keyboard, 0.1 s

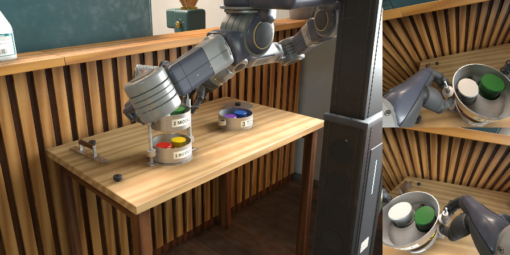R -15 422 1357, -39 88 -26, -53 2 85, 22, tips 14 29 124, 24 66 125, 6 65 124, -10 43 56, -22 42 51. L -149 421 1236, 29 89 36, 79 -1 -62, 23, tips 16 -28 124, 24 -66 125, 6 -65 124, -10 -43 56, -22 -41 51. Base. Camera 579, -1 34 94, 100 2 0

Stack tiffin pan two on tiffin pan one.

R> f14 x15 L> f14 x15
